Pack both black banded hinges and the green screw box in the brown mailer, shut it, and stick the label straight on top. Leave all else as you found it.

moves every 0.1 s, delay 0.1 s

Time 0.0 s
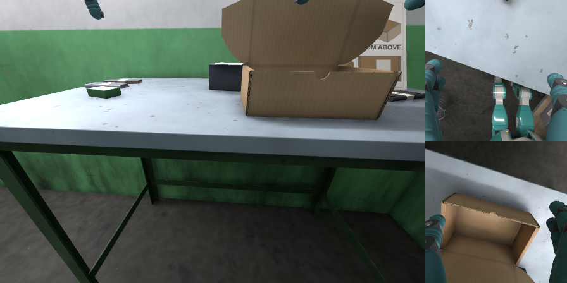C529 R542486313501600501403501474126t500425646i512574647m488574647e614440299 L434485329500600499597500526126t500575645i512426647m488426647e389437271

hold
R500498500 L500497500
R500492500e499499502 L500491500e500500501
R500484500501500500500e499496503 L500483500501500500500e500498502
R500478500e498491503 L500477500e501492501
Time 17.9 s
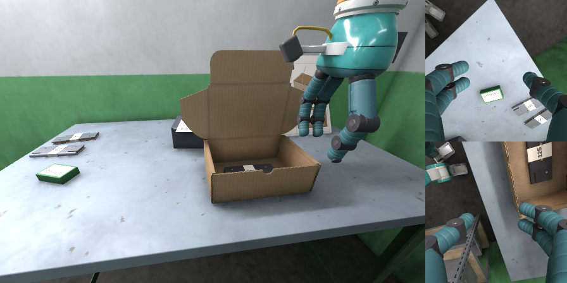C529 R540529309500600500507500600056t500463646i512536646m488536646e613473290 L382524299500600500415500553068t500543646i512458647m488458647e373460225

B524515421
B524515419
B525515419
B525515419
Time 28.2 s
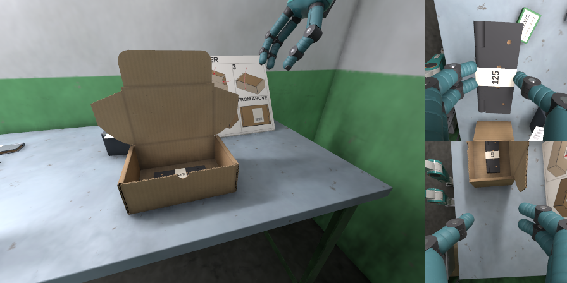C529 R532505347460591489474500596056t500463646i512536646m488536646e600472298 L382525300500600500474500596043t500530645i512469646m488469646e373462225

hold
hold
hold
hold
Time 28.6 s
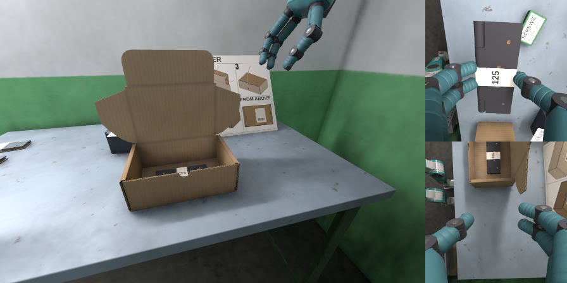C529 R532505347461591489474500596056t500463646i512536646m488536646e601472298 L382525300500600500474500596043t500530645i512469646m488469646e373462225

L515500503
L529503506
L539504509
L543504510
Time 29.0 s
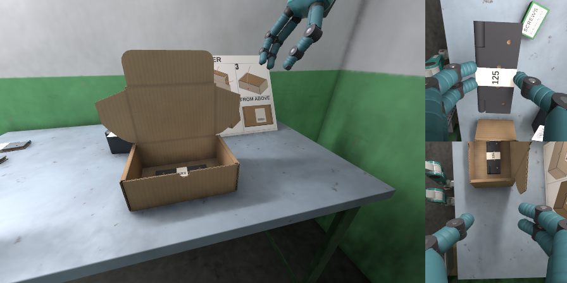C529 R532505347460591489474500596056t500463646i512536646m488536646e601472298 L388526301500600500474500597043t500530645i512469646m488469646e374462228

L546505510
L546505510
L546505510
L545505510
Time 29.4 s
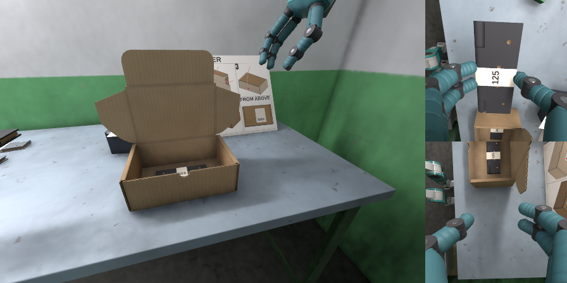C529 R532505347461591489474500596056t500463646i512536646m488536646e601472298 L409528306500600500474500597043t500530645i512469646m488469646e380466239

L547505510
L547504510
L545504510
L545505510e524503525
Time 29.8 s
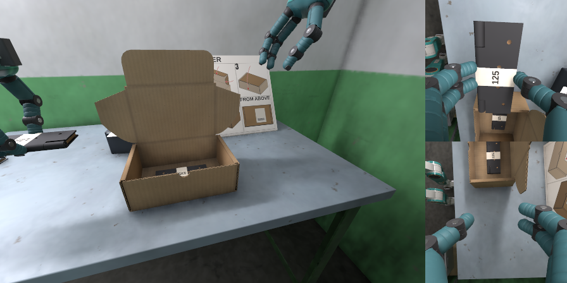C529 R532505347461591489474500596056t500463646i512536646m488536646e601472298 L427531310499600500474500597043t500530645i512469646m488469646e386468248

L546505510e526502524
L546505510
L546504510
L546505509500500499500
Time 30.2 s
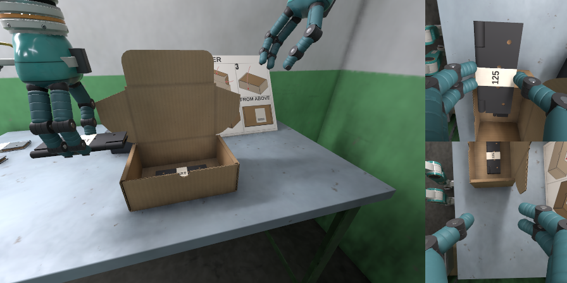C529 R532505347461591489474500596056t500463646i512536646m488536646e601472298 L449534316499600500474500596043t500530645i512469646m488469646e401470262

L546505509
L546505510
L545504510
L543504509
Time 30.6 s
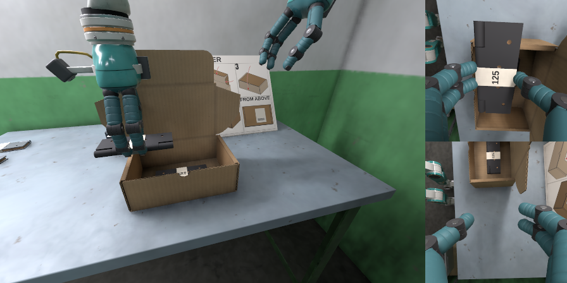C529 R532505347461591489474500596056t500463646i512536646m488536646e601472298 L469536320500600500474500597043t500530645i512469646m488469646e417472270

L536503507
L526503505
L513501503
hold
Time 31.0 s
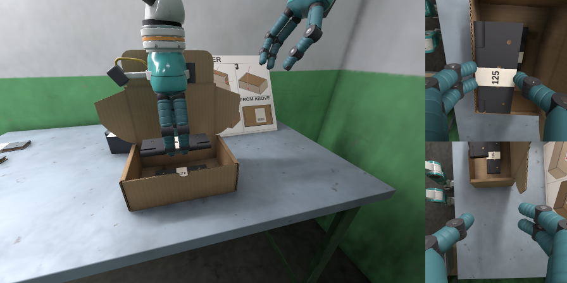C529 R532505347460591489474500596056t500463646i512536646m488536646e601472298 L483538323500600500474500597043t500530645i512469646m488469646e427473274

hold
hold
L498507509
L496516517
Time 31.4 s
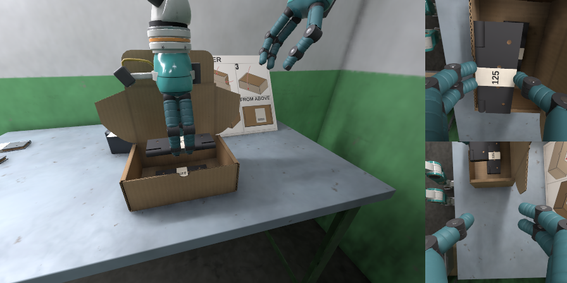C529 R532505347460591489474500596056t500463646i512536646m488536646e601472298 L483538324500600500474500597043t500530645i512469646m488469646e428474274

L496524515
L498527509
L499528503
L500527501
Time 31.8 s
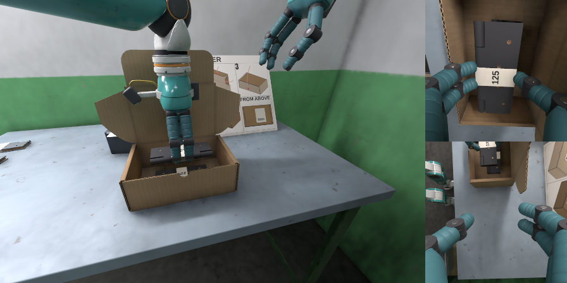C529 R532505347460591489474500596056t500463646i512536646m488536646e601472298 L482549329500600500474500597043t500530645i512469646m488469646e432480274

L500522500
L501516500
L500513500
L500510500
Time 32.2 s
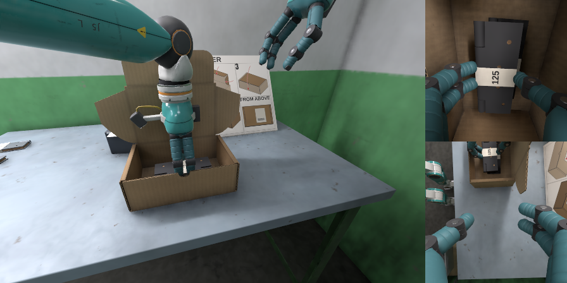C529 R532505347460591489474500596056t500463646i512536646m488536646e601472298 L482558329500600500474500597043t500530645i512469646m488469646e434484274

L500505500
hold
hold
hold
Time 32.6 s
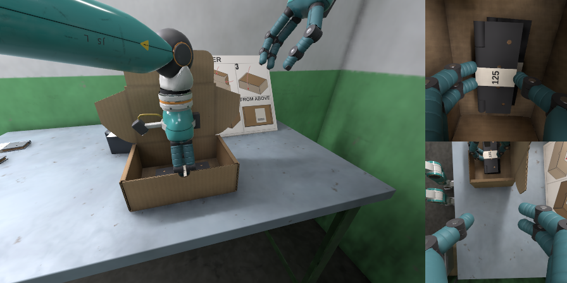C529 R532505347460591489474500596056t500463646i512536646m488536646e601472298 L482560329500600500474500597043t500530645i512469646m488469646e434486274

L500500499t500486496i500513497m500512497
Lt500499500i500501500m500501500
Lt500501500i500499500m500499500
Lt500502500i500497500m500497500
Lt500502500i500496500m500496500
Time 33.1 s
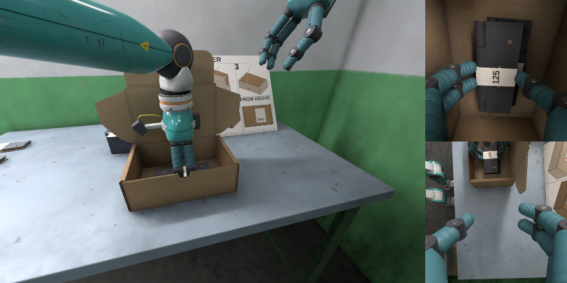C529 R532505347460591489474500596056t500463646i512536646m488536646e601472298 L482561329500600500474500597047t500532645i512468647m488468647e434486274

Lt500503500i500496500m500496500
Li500496500m500496500
hold
Li500497500m500497500
hold
L500492500
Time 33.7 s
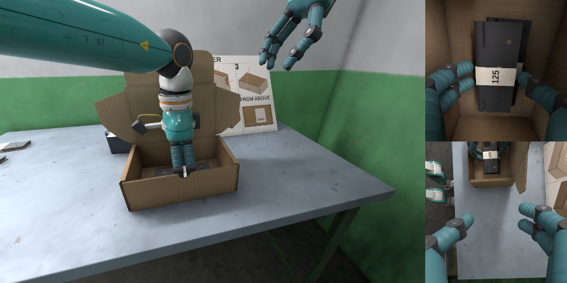C529 R532505347460591489474500596056t500463646i512536646m488536646e601472298 L482561329500600500474500597055t500536645i512464647m488464647e434486274

L500477500
L500464499i500500499m500500499
L501457496t500501500i500501500m500501500
L494458489
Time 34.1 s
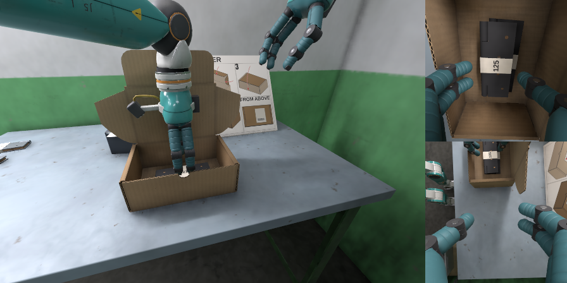C529 R532505347460591489474500596056t500463646i512536646m488536646e601472298 L482550329500600500474500597056t500536645i512463646m488463646e432481274

L480466481500502501500t500501500
L463478477500503500500
L448492479499504500500
L438500483499505500500
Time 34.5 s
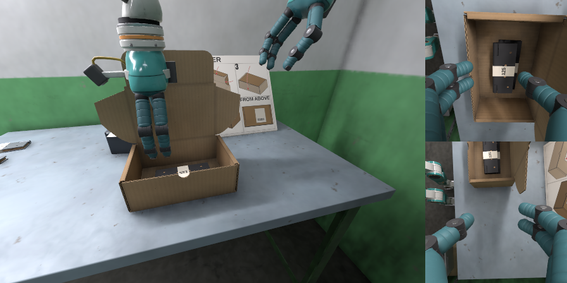C529 R532505347460591489474500596056t500463646i512536646m488536646e601472298 L467537320500600501478499598056t500537645i512464647m488464647e413472269

L437502485499506500500
L437502487499506500500
L437502490500505500500
L435501494500505500500
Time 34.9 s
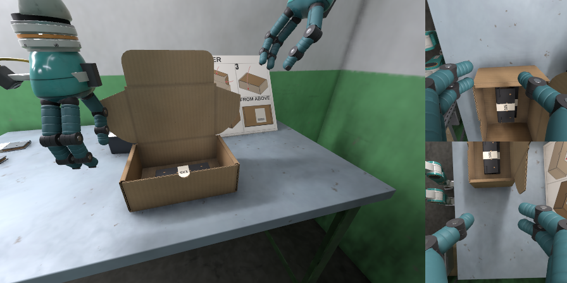C529 R532505347460591489474500596056t500463646i512536646m488536646e601472298 L440538314500600501486499599056t500537645i512464647m488464647e393471255

L434501498499505501500
L435501502499505501500
L436501505500505500500
L436500506500505500500
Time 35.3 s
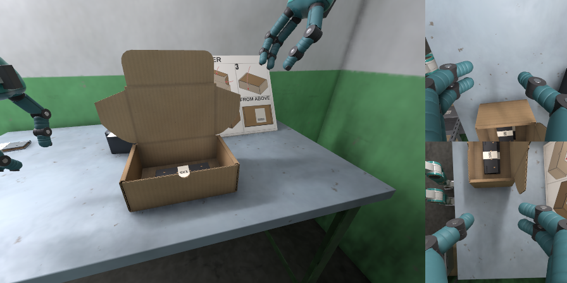C529 R532505347460591489474500597056t500463646i512536646m488536646e601472298 L412538313500600500494500600056t500537645i512464647m488464647e383471245

L436500506500505501500
L435501505500506501500
L435501505500506500500
L436500505500505500500
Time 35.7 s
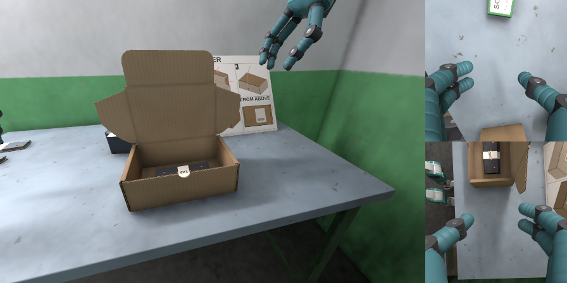C529 R532505347460591489474500597056t500463646i512536646m488536646e601472298 L387538315500600500501500600056t500537645i512464647m488464647e381471242

L439500505501505501500
L449501505501505501500
L462501504
L478500503500502501500
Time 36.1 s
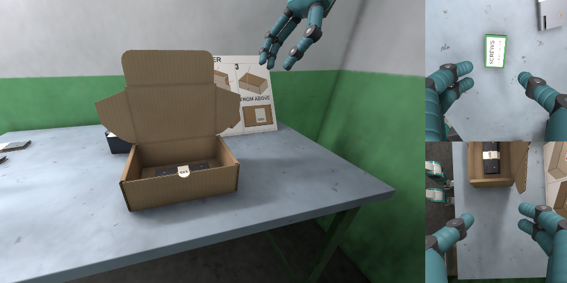C529 R532505347460591489474500597056t500463646i512536646m488536646e601472298 L361539317501600500508500600056t500537645i512464647m488464647e385473246

L491499502
hold
hold
L505512499t500504500i500497500m500497500
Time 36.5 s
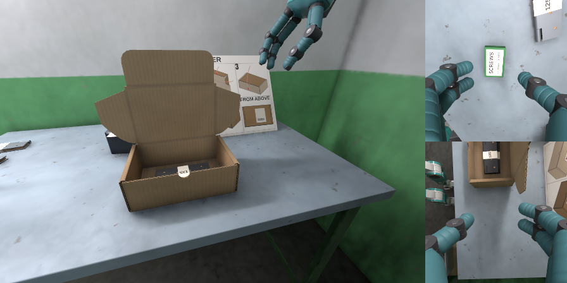C529 R532505347460591489474500596056t500463646i512536646m488536646e601472298 L359538317500600500509500600056t500537645i512464647m488464647e386473248

L510524498
L512531498
L511532498
L507530499
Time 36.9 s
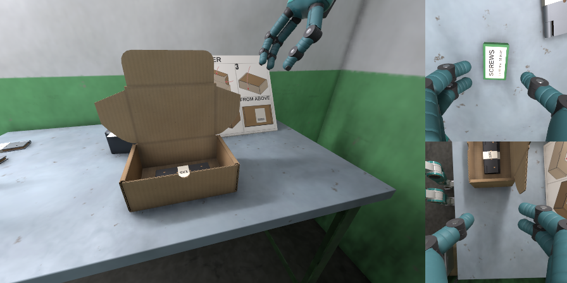C529 R532505347460591489474500596056t500463646i512536646m488536646e601472298 L363549317500600500509500600062t500540645i512461646m488461647e385477246

L503526500
L501522500
L501519500
L500516499
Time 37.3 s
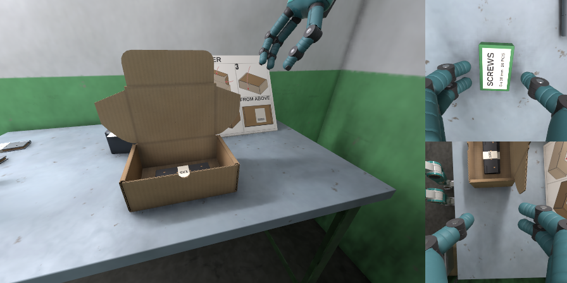C529 R532505347460591489474500596056t500463646i512536646m488536646e601472298 L364560316500600500509500600062t500540645i512461646m488461647e387484247

L500512500
L500506500
hold
hold
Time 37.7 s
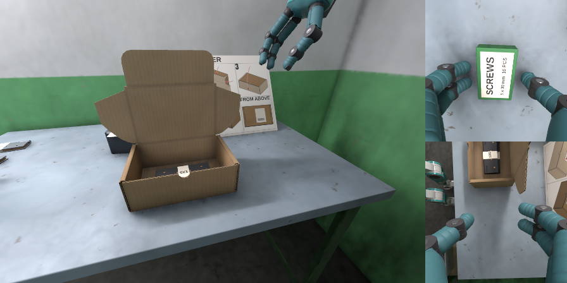C529 R532505347460591489474500596056t500463646i512536646m488536646e601472298 L364564316500600500509500600062t500540645i512461646m488461647e388486248

hold
Lt500496500i500504500m500504500
Lt500488500i500512500m500512500
Lt500488500i500512500m500512500
Lt500492500i500507500m500507500
Lt500493498i500506499m500506499
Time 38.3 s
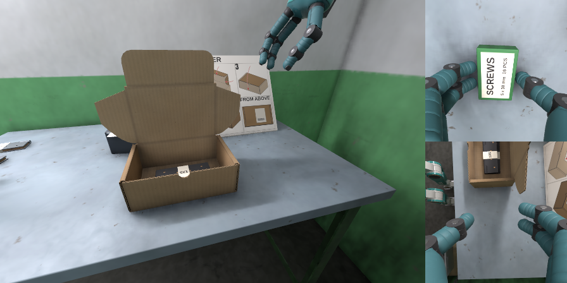C529 R532505347460591489474500596056t500463646i512536646m488536646e601472298 L364564316500600500509500600043t500530646i512471647m488471647e388486248

Lt500482494i500513496m500513496
Lt500472489i500522493m500522493
Lt500472489i500523493m500522493
Lt500471489i500524493m500523493
hold
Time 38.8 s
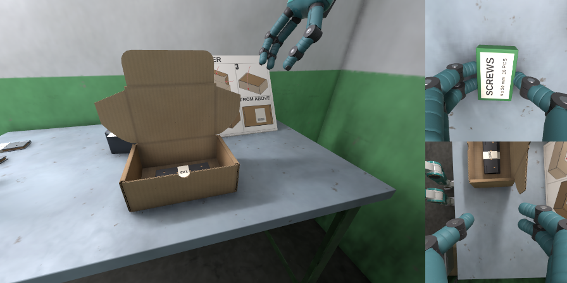C529 R532505347460591489474500596056t500463646i512536646m488536646e601472298 L364564316500600500509500600039t500528645i512472646m488472646e388486248

hold
L500487500
L500473500
L500461500
L503458500
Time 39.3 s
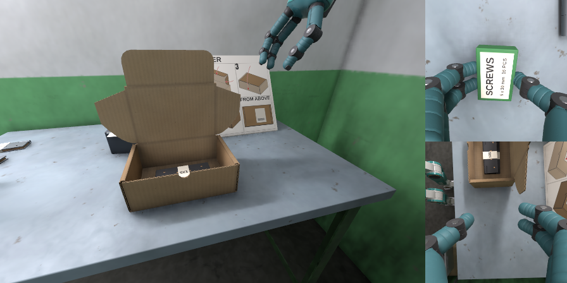C529 R532505347460591489474500596056t500463646i512536646m488536646e601472298 L364554316500600500509500600039t500528645i512472646m488472646e385480246

L514457500500499500500
L529462499500498500500
L545476498500496500500
L557490497499495499500
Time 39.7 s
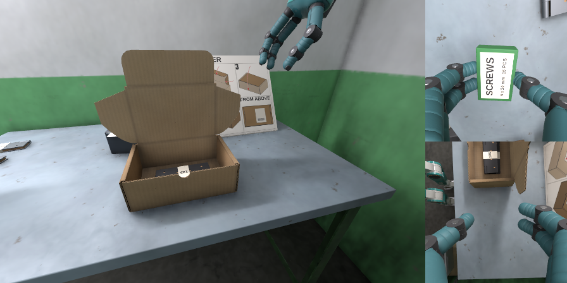C529 R532505347460591489474500596056t500463646i512536646m488536646e601472298 L376539316499600501506499600039t500528645i512472646m488472646e381472241

L562497497499495499500e501494501
L562498497500495500500e504494505
L562499497500495500500
L563499497500494499500
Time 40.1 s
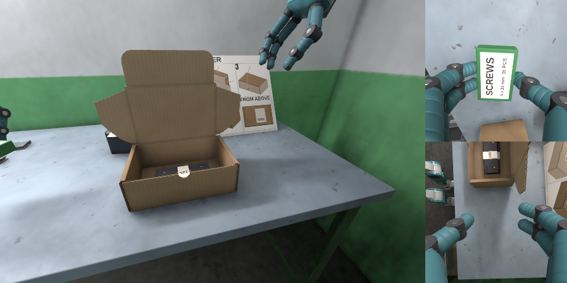C529 R532505347460591489474500596056t500463646i512536646m488536646e601472298 L400538315499600500499500600039t500528645i512472646m488472646e382470242

L562499497500494499500
L562498498500495499500
L563499498500495499500
L562500499499495500500
